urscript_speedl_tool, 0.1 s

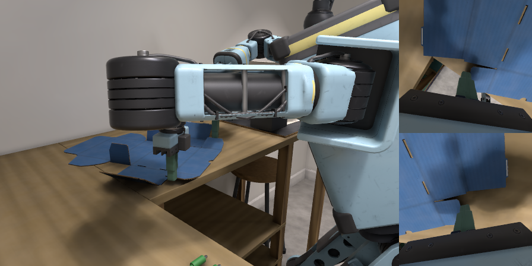R 59 328 1033, 0 100 2, 37 -2 93, 0. L -71 329 692, -2 100 -1, 35 2 94, 0. Base. Camera 359, 0 30 96, 100 0 0

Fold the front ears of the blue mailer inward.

speedl(in_tool([0.002, -0.058, -0.085, 0.00, 0.00, 0.00]), a=5) # right
rq_move(255) # right
speedl(in_tool([-0.003, 0.062, -0.085, 0.00, 0.00, 0.00]), a=5) # left
rq_move(254) # left
set_base([0.000, 0.000, 0.00])
